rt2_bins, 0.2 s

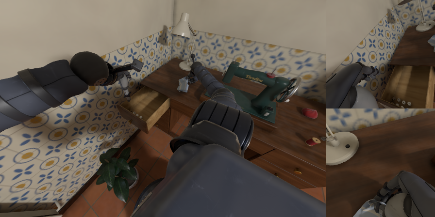R 389 -841 799, 65 -5 -76, -46 -82 -34, 2, tips 14 41 123, 21 55 126, 4 63 125, -12 60 122, -28 60 109. L 431 -283 1048, 6 -22 -97, -68 70 -20, 96, tips 15 12 123, 21 -106 124, 4 -106 125, -13 -107 122, -28 -104 102. Camera 95 -64 1348, 37 -53 -76, -82 -58 0

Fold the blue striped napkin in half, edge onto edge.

0 128 128 128 128 128 128 255 128 128 128 128 128 128 128 128 128 128 131 128 128 131 128 128 128 128 128 128 128 0 128 128 128 128 128 128 128 128 128 128 128 128 128 128 128
